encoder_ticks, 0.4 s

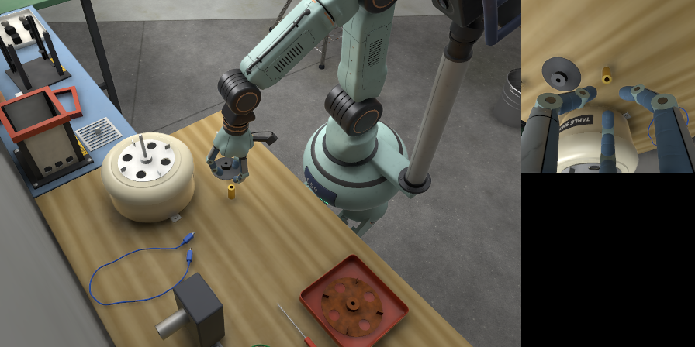R joints 8 -9 126 2 46 -38, 333 -47 109, 9 -1 -100, 87 48 7, 35, tips 0 -26 146, 22 13 146, -23 13 146. Torso joints 145. Base. Camera 720 540 955, -41 -49 -77, -80 60 4
2142,1948,3478,2074,2576,1612,35,0,-26,146,22,13,146,-23,13,146,145,0,0,2048

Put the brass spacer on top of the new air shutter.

2139,2019,3469,2073,2573,1605,36,0,-26,146,21,13,146,-22,12,146,145,0,0,2048
